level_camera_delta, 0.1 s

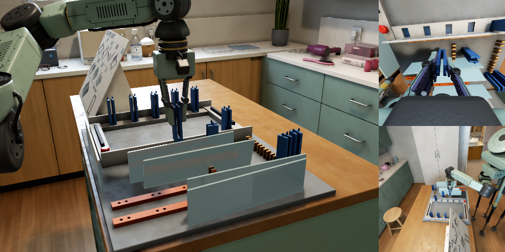R -37 271 755, 0 100 0, 96 0 29, 18. Base. Camera 405, -1 37 93, 100 3 0

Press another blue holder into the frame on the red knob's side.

R474483518500496500482 B500500500
